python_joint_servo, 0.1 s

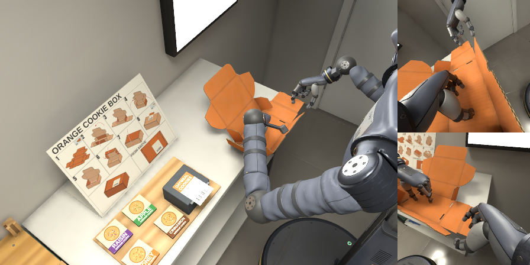R joints -23 19 30 116 66 -74 -7, 356 -318 897, -2 54 -84, 100 2 -1, 30, tips 16 15 124, 16 78 126, 6 43 74, -10 40 65, -21 39 59. L joints 37 10 -62 89 51 -63 -23, 430 -108 867, -1 -1 -100, -14 99 -1, 37, tips 15 -10 124, 15 -81 125, 6 -43 74, -9 -40 66, -21 -39 60. Torso joints 792. Base. Camera 156 757 1962, 35 -53 -78, -85 -53 -2
right.servo_j([-0.394, 0.337, 0.520, 2.032, 1.148, -1.299, -0.121])
right.gripper.move(0.030)
right.move_thumb(0.016, 0.015, 0.124)
right.move_index(0.016, 0.078, 0.126)
right.move_middle(0.006, 0.043, 0.074)
right.move_ring(-0.010, 0.040, 0.065)
right.move_little(-0.021, 0.039, 0.059)
left.servo_j([0.640, 0.174, -1.086, 1.545, 0.897, -1.101, -0.405])
left.gripper.move(0.037)
left.move_thumb(0.015, -0.010, 0.124)
left.move_index(0.015, -0.081, 0.125)
left.move_middle(0.006, -0.043, 0.074)
left.move_ring(-0.009, -0.040, 0.066)
left.move_little(-0.021, -0.039, 0.060)
torso.move(0.792)
base.move(0.000, 0.000, 0.000)

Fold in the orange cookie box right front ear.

right.servo_j([-0.477, 0.243, 0.490, 2.124, 0.988, -1.215, -0.087])
right.gripper.move(0.036)
right.move_thumb(0.015, 0.012, 0.124)
right.move_index(0.015, 0.082, 0.126)
right.move_middle(0.006, 0.044, 0.075)
right.move_ring(-0.010, 0.041, 0.066)
right.move_little(-0.021, 0.039, 0.060)
left.servo_j([0.625, 0.181, -1.089, 1.521, 0.904, -1.078, -0.433])
left.gripper.move(0.048)
left.move_thumb(0.014, 0.000, 0.124)
left.move_index(0.015, -0.082, 0.126)
left.move_ring(-0.010, -0.040, 0.065)
left.move_little(-0.021, -0.039, 0.059)
